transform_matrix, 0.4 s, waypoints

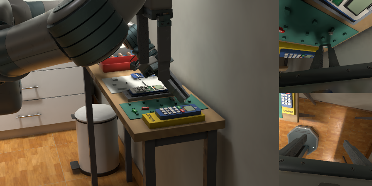R 417 -363 255, 0 0 -100, 0 -100 0, 128. L 635 -12 29, 45 -56 -69, 77 63 -1, 15. Camera 92 -1325 555, 27 90 -34, 95 -30 -3
right matrix: 1.000 -0.001 -0.002 0.417 -0.001 -1.000 0.003 -0.363 -0.002 -0.003 -1.000 0.255; gripper: 0.128
left matrix: -0.440 0.775 0.454 0.635 0.534 0.632 -0.562 -0.012 -0.722 -0.005 -0.692 0.029; gripper: 0.015

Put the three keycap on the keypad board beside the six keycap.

right matrix: 1.000 -0.003 -0.002 0.417 -0.003 -1.000 0.002 -0.363 -0.002 -0.002 -1.000 0.255
left matrix: -0.301 0.819 0.489 0.635 0.426 0.574 -0.699 -0.013 -0.853 -0.002 -0.522 0.023; gripper: 0.013
